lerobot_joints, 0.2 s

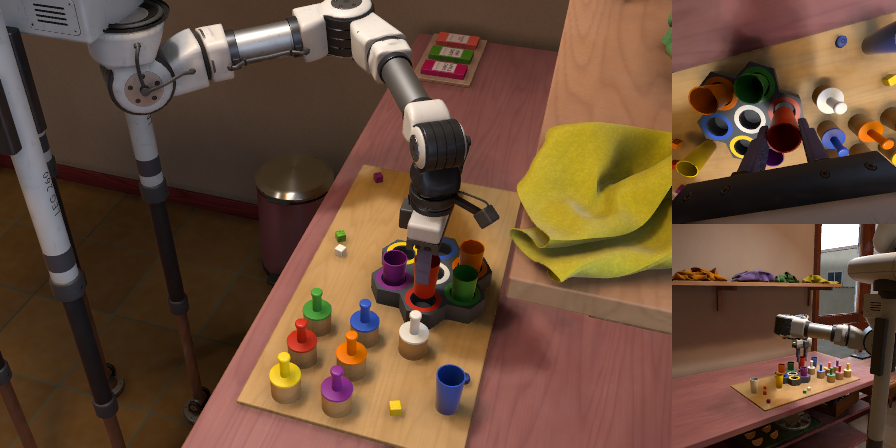R joints -41 96 93 100 85 86 122, 753 -75 113, 0 0 -100, 0 -100 0, 39. Torso joints 663. Base. Camera 895 -938 888, -25 74 -62, 95 32 0
{"j1.pos": -41.3, "j2.pos": 96.1, "j3.pos": 93.3, "j4.pos": 99.5, "j5.pos": 84.5, "j6.pos": 85.9, "j7.pos": 122.0, "grip.pos": 36, "t1.pos": 662.7, "forward.pos": 0.0, "left.pos": 0.0, "turn_left.pos": 0.0}

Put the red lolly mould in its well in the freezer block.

{"j1.pos": -41.3, "j2.pos": 95.7, "j3.pos": 93.7, "j4.pos": 99.7, "j5.pos": 85.2, "j6.pos": 85.4, "j7.pos": 121.9, "grip.pos": 33, "t1.pos": 662.7, "forward.pos": -0.1, "left.pos": 0.0, "turn_left.pos": 0.0}
